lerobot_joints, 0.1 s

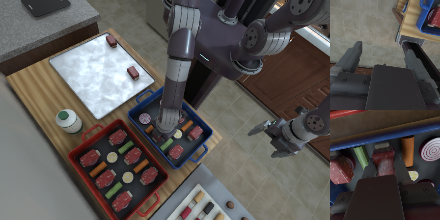R joints -44 62 37 39 0 43 44, 421 157 41, 0 -1 -100, 0 -100 1, 38. L joints 59 18 15 125 0 23 -58, 217 446 231, 0 0 -100, 1 -100 0, 94. Torso joints 861. Base. Camera 638 256 774, -38 -21 -90, -72 67 15
{"right_j1.pos": -43.8, "right_j2.pos": 61.8, "right_j3.pos": 36.9, "right_j4.pos": 38.8, "right_j5.pos": -0.5, "right_j6.pos": 43.1, "right_j7.pos": 44.1, "right_grip.pos": 40, "left_j1.pos": 58.6, "left_j2.pos": 17.6, "left_j3.pos": 14.6, "left_j4.pos": 125.0, "left_j5.pos": -0.4, "left_j6.pos": 22.9, "left_j7.pos": -57.6, "left_grip.pos": 100, "t1.pos": 860.9, "forward.pos": 0.0, "left.pos": 0.0, "turn_left.pos": 0.0}

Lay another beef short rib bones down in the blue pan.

{"right_j1.pos": -43.8, "right_j2.pos": 61.9, "right_j3.pos": 36.8, "right_j4.pos": 38.7, "right_j5.pos": -0.5, "right_j6.pos": 43.2, "right_j7.pos": 44.1, "right_grip.pos": 56, "left_j1.pos": 58.6, "left_j2.pos": 17.6, "left_j3.pos": 14.6, "left_j4.pos": 125.0, "left_j5.pos": -0.3, "left_j6.pos": 22.8, "left_j7.pos": -57.6, "left_grip.pos": 100, "t1.pos": 860.9, "forward.pos": 0.1, "left.pos": 0.0, "turn_left.pos": 0.0}
